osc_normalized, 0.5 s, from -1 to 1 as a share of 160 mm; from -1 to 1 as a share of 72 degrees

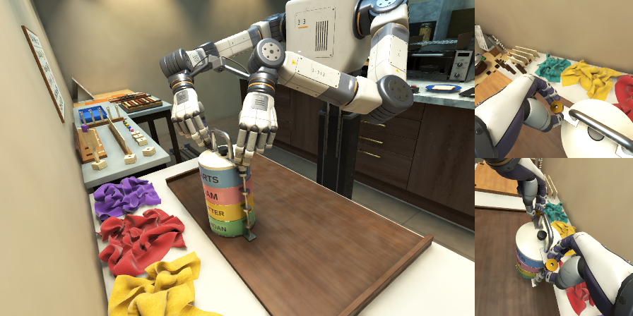R 667 14 249, -20 19 -96, 70 71 0, 22, tips 15 28 124, 24 65 125, 6 67 125, -10 40 66, -21 39 60. L 687 179 250, 20 -19 -96, -70 -71 0, 23, tips 15 -27 124, 24 -66 126, 6 -65 126, -10 -40 65, -21 -39 59. Base. Camera 1019 556 488, -58 -69 -43, -73 68 -10

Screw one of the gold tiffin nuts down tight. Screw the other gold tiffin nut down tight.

[-0.006, 0.004, -0.005, -0.006, 0.004, -0.498, 0.89, 0.011, 0.081, -0.027, -0.012, -0.027, -0.012, 0.000, -0.034, -0.018, 0.000, -0.001, -0.015, 0.005, 0.000, -0.020, 0.007, 0.002, -0.005, 0.003, 0.001, -0.589, 0.90, 0.007, -0.090, -0.024, -0.004, 0.045, -0.016, 0.000, 0.040, -0.017, 0.000, 0.000, -0.019, -0.002, 0.000, -0.020, 0.000, 0.000, 0.000]
